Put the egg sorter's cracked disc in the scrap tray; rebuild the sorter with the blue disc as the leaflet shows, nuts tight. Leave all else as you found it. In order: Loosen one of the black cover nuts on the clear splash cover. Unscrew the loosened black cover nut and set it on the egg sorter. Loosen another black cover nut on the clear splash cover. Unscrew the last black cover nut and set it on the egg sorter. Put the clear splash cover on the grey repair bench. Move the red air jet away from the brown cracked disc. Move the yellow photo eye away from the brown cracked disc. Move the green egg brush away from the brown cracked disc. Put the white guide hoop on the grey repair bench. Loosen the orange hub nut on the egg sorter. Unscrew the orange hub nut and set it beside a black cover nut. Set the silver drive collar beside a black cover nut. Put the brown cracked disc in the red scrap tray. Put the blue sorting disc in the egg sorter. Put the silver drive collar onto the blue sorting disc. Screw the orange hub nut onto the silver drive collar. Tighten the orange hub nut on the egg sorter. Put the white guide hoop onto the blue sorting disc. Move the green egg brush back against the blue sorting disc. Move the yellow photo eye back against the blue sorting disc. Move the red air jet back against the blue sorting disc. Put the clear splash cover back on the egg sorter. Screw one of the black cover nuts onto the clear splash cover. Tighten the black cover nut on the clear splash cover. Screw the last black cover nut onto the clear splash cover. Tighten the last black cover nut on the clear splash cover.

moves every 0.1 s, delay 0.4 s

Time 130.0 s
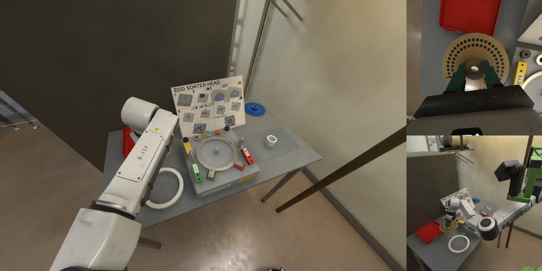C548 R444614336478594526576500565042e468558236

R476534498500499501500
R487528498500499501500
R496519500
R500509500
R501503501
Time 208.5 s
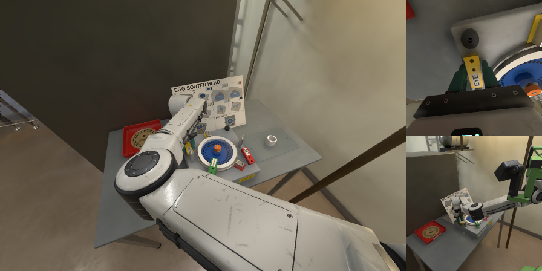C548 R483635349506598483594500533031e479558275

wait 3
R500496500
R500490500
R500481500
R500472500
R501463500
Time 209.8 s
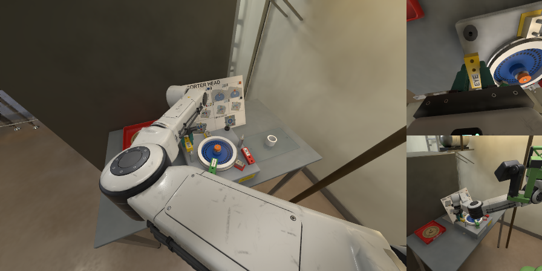C548 R483624349506598484594500533027e476552274

R543515532508500503500
R540519530508500503500
R531519523506500502500
R521516516505500501500
R510511508
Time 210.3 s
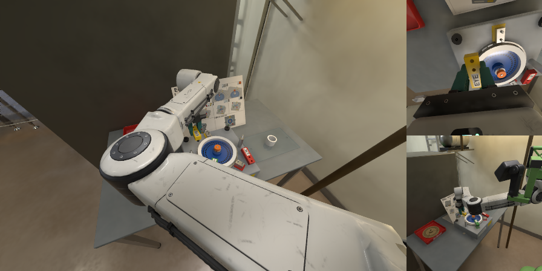C548 R494615358503599490594500534027e478549279

R504509502
R501505500
hold
hold
hold
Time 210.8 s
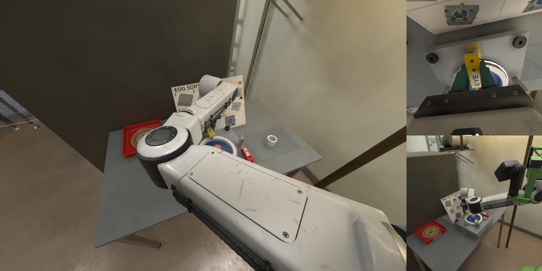C548 R508624369500600500594500533027e485554286

R500504500
R500508500
R500508500
R500505500
R500503500
hold
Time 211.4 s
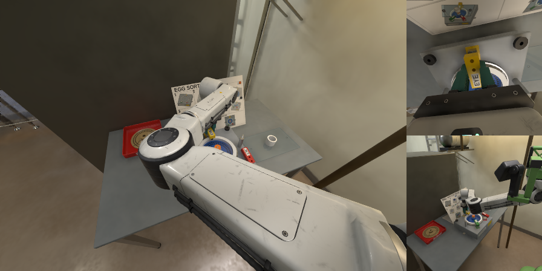C548 R509626369500600500594500533027e485555287

hold
hold
R500502499
R500505499
R500506500
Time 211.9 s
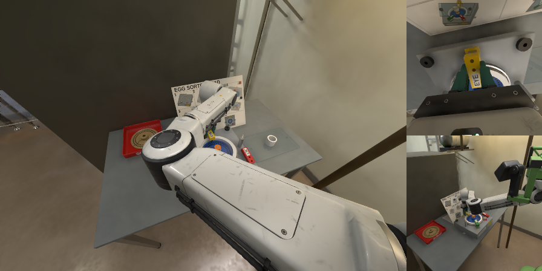C548 R509628369500600500594500533027e486556287

R500505500500499501515
hold
R500500500500500500500
hold
hold
hold
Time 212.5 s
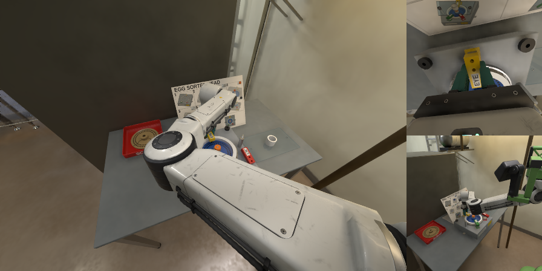C548 R509631369500600500594500534027e486558287

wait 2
R500496500
R500491500
R500483499
R502477498
R509473493501500500500
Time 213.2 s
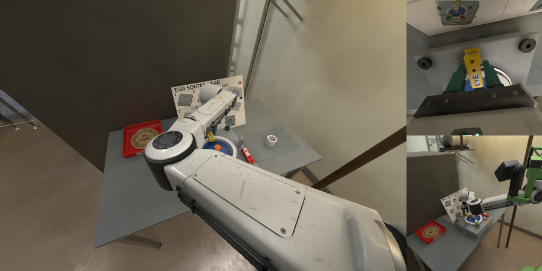C548 R509631369500600500594500534042e486558287

R519471487502500501500e491494490
R529475479503500501500e490497487
R538480474504500501500e491499487
R542485470504500501500e493502488
R544490469504500502500
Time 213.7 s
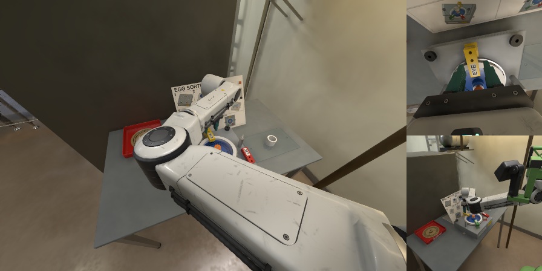C548 R511620367500600501594500534042e484553286

R543496468504500502500
R544501468504500501500
R543508469504500501500
R541515472504500501500
R532522477503500501500
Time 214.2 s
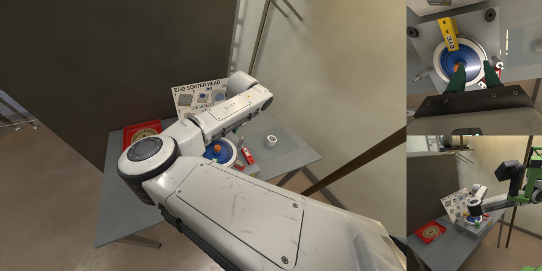C548 R531612352496599509594500534042e480553280

R522525484502500501500
R513522491
R506517496
R502512498
R501508499
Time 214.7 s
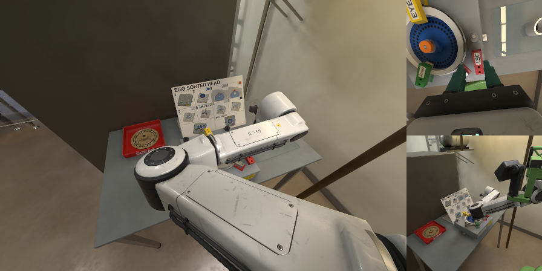C548 R551619338494598516594500534042e483561280

R500504500
hold
hold
hold
R500506500
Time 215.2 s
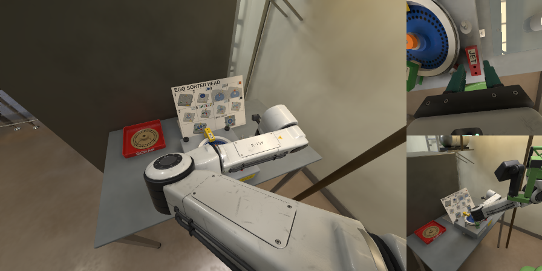C548 R553626336494598517594500534042e485567279

R500513500
R500517500
R500517500
R501514499
R500509499
R500504500
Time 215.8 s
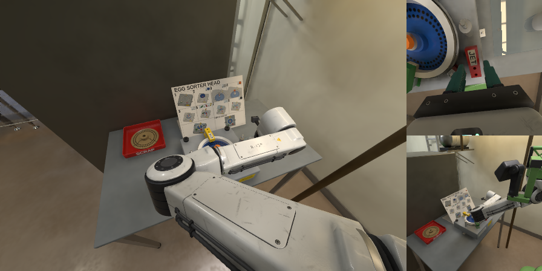C548 R553629336494598517594500534042e485568279

hold
R500500500
R500500500500500500460
R500500500500500500460
R500500500500500500460
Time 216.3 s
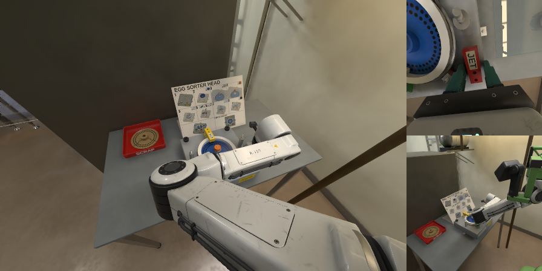C548 R553635336494598517594500534042e486571278

hold
R500499500500500500465
hold
hold
hold
hold
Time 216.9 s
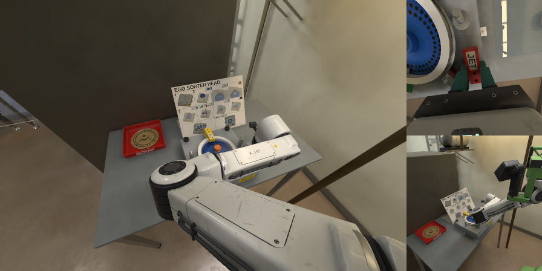C548 R553636336494598517594500534028e486571278

hold
R500494499
R499487499500499500500
R494477497498493499500
R487470493496484498500
R476473488493472495500
R468481484490463494500
R472493485491466494500
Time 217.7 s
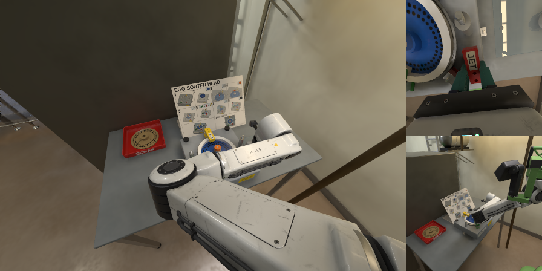C548 R553633336494598517594500534027e486570278

R481503490494476495500
R490508495497487497500
R497508498
R500505500
R500502500
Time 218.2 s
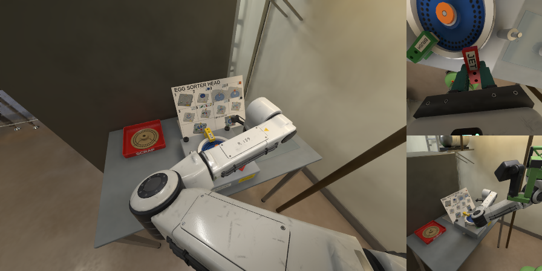C548 R541622330498600502567500574027e481570269

hold
hold
R500503500
R500507500
R500508500
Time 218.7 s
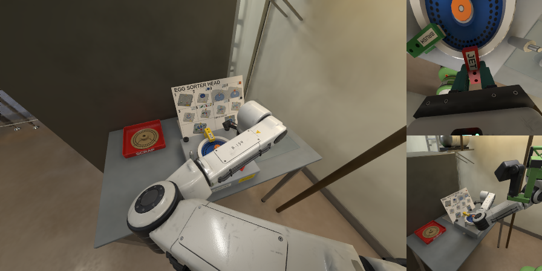C548 R539625329500600500558500581027e481572266

R500506500
hold
R500501500
hold
hold
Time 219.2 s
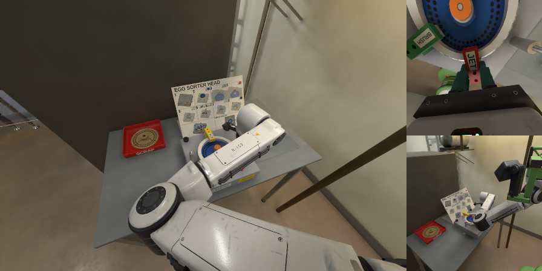C548 R539628329500600500558500581027e481573265

R500502500
R500505500
R500506500
R500504500501500500515
R500502500
R500500500500500500500
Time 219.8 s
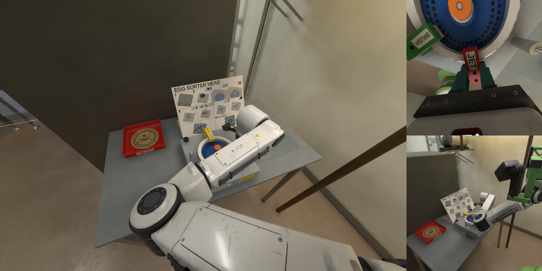C548 R538629329500600500558500581027e481574265

hold
hold
hold
hold
hold
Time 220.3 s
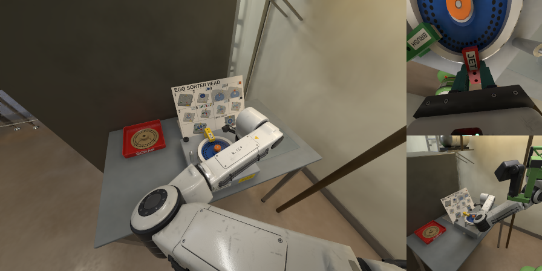C548 R538631329500600500558500581030e482575264

R500496499
R500491499
R500483500
R502478501500500500523
R509479506500502500500
R518483513500505500500e504483527
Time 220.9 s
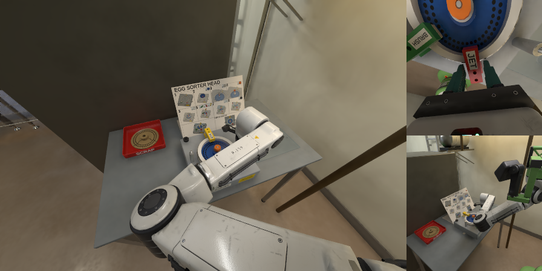C548 R538630329500600500558500581042e482575264

R530491522500509500500e510479540
R539499529500512500500e521485547
R543507532500513500500
R543510533500513500500
R543513532500513500500
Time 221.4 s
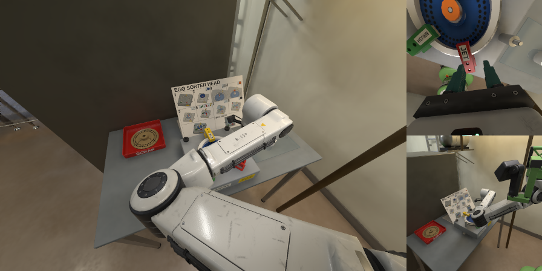C548 R544621333500600500562500578043e481569271

R543514532501513500500
R543516532501513500500
R542517532501513500500
R542517532501512500500
R541517531501512499500
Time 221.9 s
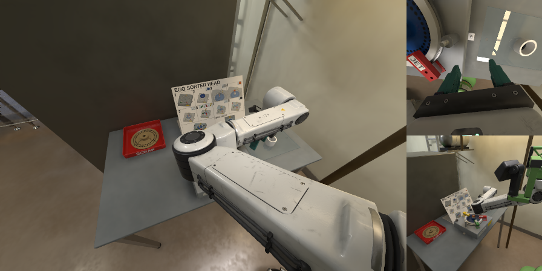C548 R566625349500600499579501562065e497565294

R536517527501511499500
R529515522501509500500
R521511516501506500500
R514507511501505500500
R508505507
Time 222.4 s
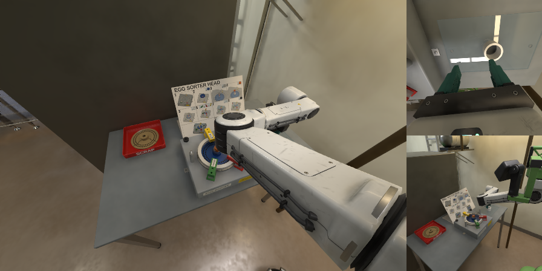C548 R589634366500600500591500542065e520565310

R505504504500501500500
hold
hold
hold
hold
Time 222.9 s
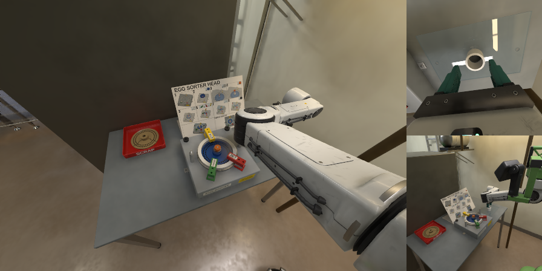C548 R597639372500600500594500534065e534565315

R500509500
R500518500
R500524500
R500524500
R500521499
R500514500
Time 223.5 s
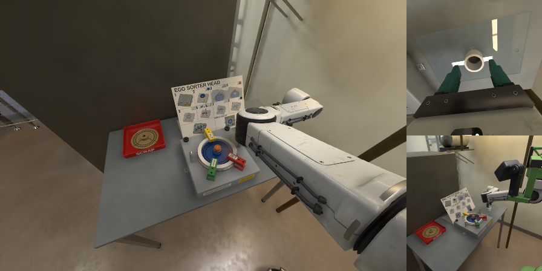C548 R598640373500600500594500534065e535565315

R500507500
hold
hold
R500499500500500500460
R499499500500500500460
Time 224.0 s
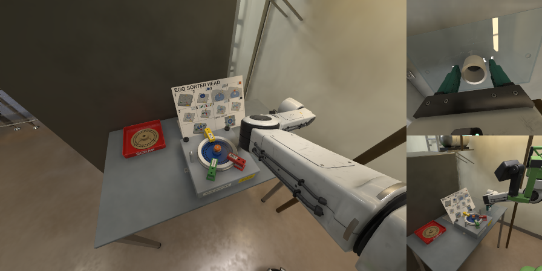C548 R598651373500600500594500534065e539570314

R500499500500500500460
R500500500
hold
R500500500500500500460
R500499500500500500460
R500499500500500500490
R500499500500500500490
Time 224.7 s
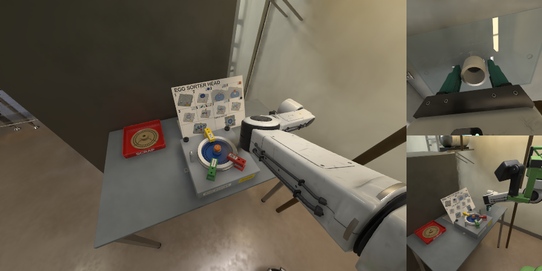C548 R598652372500600500594500533055e539570314

R500499500500500500490
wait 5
R500493500
R500484500
R499471500
R498459499
R496449498
R493445497
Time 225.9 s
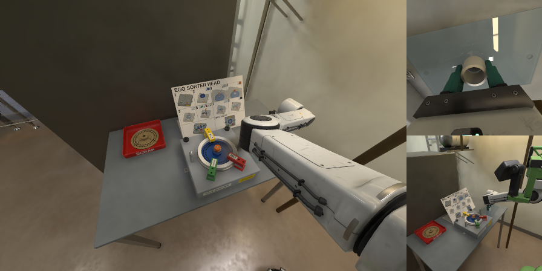C548 R598651372500600500594500533049e539570314

R488444495
R483444494
R476447492e472480496
R471451490e469483492
R464458487e465484488
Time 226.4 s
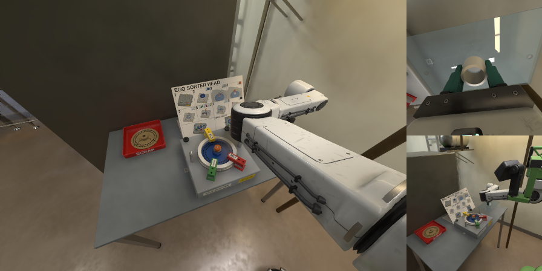C548 R595627372500600500594500533049e531561316

R458464484e460483483
R452474482
R449482481
R447490481
R446496481
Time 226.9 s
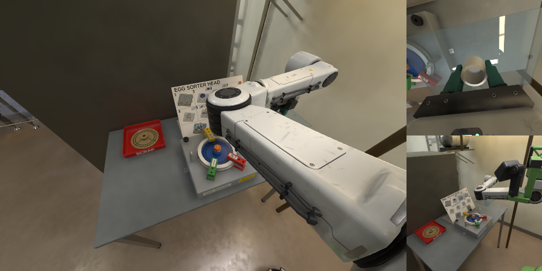C548 R580602366500600500594500533049e515550313

R446503480500500500500
R447507480
R448512481
R449515482e475511461
R452518482
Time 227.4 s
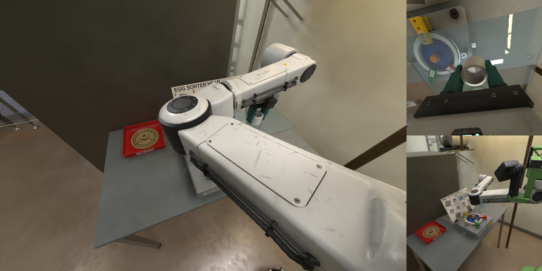C548 R553596357500600500594500533049e493546299

R456518484500499500500
R466516487
R476512491
R488510495
R495508498
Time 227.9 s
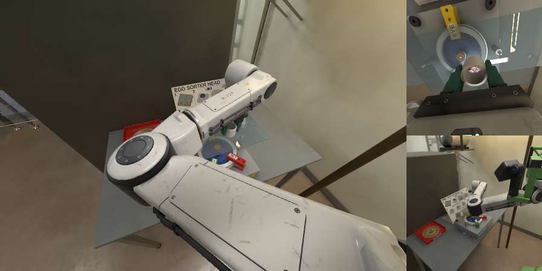C548 R526604347500600500594500533049e478551278

R499504500
hold
hold
hold
R501503500
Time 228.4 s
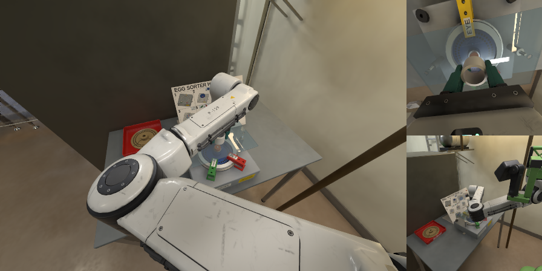C548 R517611344500600500594500534049e474554269

R501507500
R501507500
R500505500
hold
hold
hold
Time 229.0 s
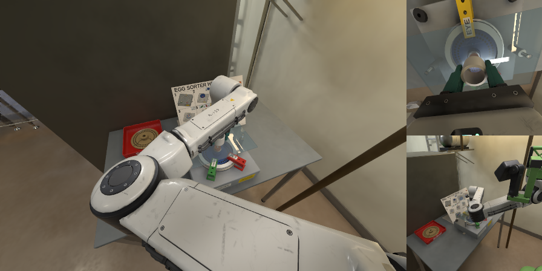C548 R517613344500600500594500534049e475555269

R500504499
R500508499
R500509500
R500507500500501500515
R500504500
R500501500500500500500
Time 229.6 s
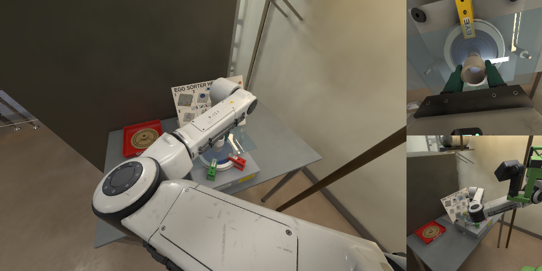C548 R517615344500600500594500534049e475556269

hold
hold
hold
hold
hold
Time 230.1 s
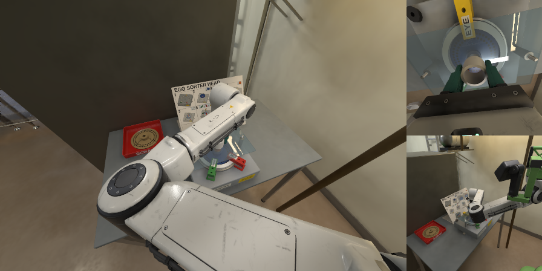C548 R517618344500600500594500533049e475557269

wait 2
R500493500
R500486500
R500475500
R499468500500499500475
R492469504500495500500
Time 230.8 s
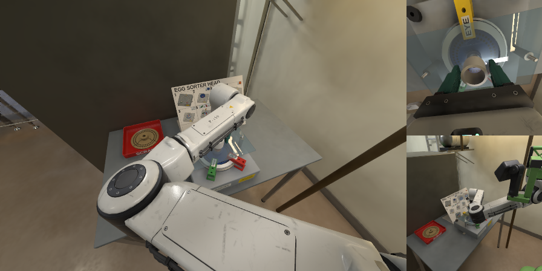C548 R517619344500600500594500533064e475558269

R481476510500489500500
R467485517500481500500e499493502
R458494522500476500500e501498504
R453503524500473500500e503501506
R453509524500472500500
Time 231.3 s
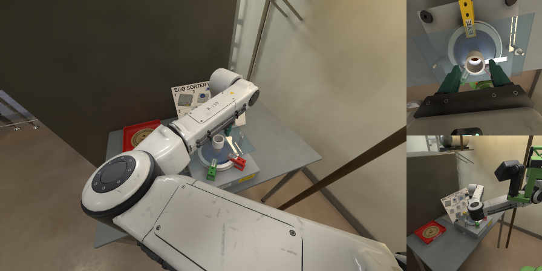C548 R516606345500600500593500536064e474551270

R454516523500473500500
R457522522500475501500
R464529518500480501500
R474534513501485501500
R486537507501492501500
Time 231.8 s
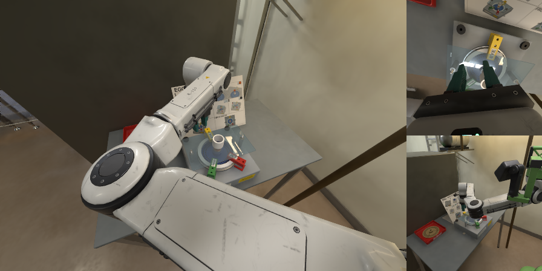C548 R495604356500600500570500572039e475549272

R495535502
R500527500
R500518500
R501511500
R501506500
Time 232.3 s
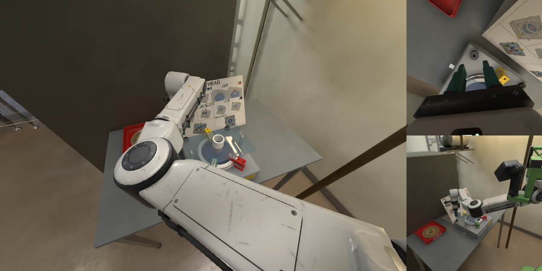C548 R479619364500600500543500590039e480555279

R500502500
hold
R500500500
hold
R500501500
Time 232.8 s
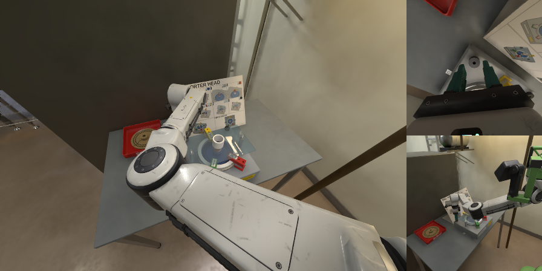C548 R479629365500600500543500590039e481559279

R500505500
R501511499
R501515500
R500515500
R500512500
R500508499
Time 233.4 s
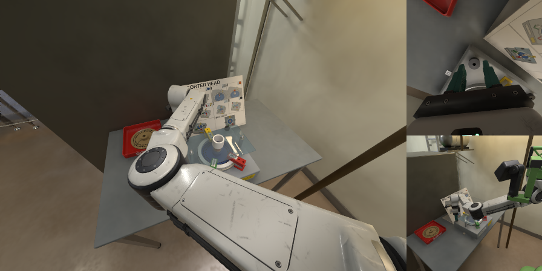C548 R479630365500600500543500590039e482560279

R500504500
hold
R500500500
R500500500500500500460
hold
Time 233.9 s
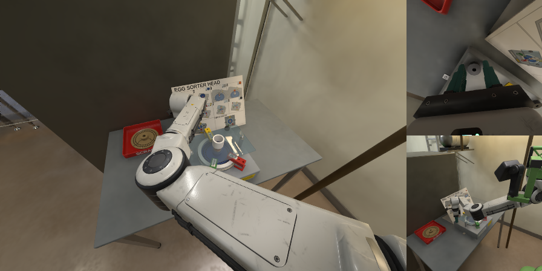C548 R479637364500600500543500590039e483563280

R500499500
hold
hold
hold
hold
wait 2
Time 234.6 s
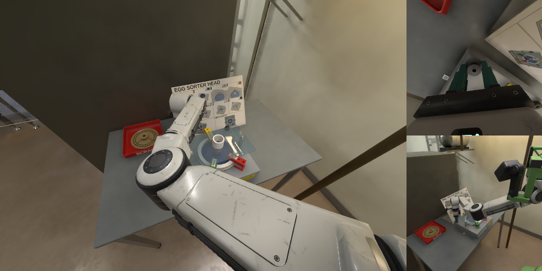C548 R479637365500600500543500590030e484563280

hold
R500494500
R500486499
R500474499500499500500
R501465498500498500500
R502456495500495500500
R503450490499491500500
R506451481499484499500e486486482
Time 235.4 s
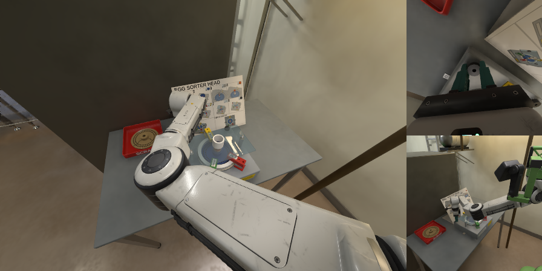C548 R479634365500600500544500590026e483562279

R509458472499476499500
R512474462500467499500
R514490455499461499500
R515505455499461499500
R513514460499465499500
